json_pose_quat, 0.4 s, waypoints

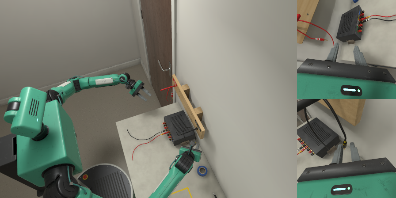R 746 -191 205, 63 51 -58, 70 -70 14, 21. L 625 260 194, 50 -74 -45, -68 -1 -73, 42. Base. Camera 415 -620 1409, 14 57 -81, 93 -36 -10
{"right": {"position": [0.746, -0.191, 0.205], "rotation": [0.114, -0.808, -0.370, -0.444], "gripper": 0.021}, "left": {"position": [0.625, 0.260, 0.194], "rotation": [0.004, 0.484, -0.702, 0.523], "gripper": 0.042}, "base": [0.000, 0.000, 0.000]}

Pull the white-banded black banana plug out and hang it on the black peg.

{"right": {"position": [0.719, -0.205, 0.218], "rotation": [0.112, -0.808, -0.371, -0.443], "gripper": 0.082}, "left": {"position": [0.611, 0.210, 0.159], "rotation": [-0.037, 0.319, -0.790, 0.523]}}
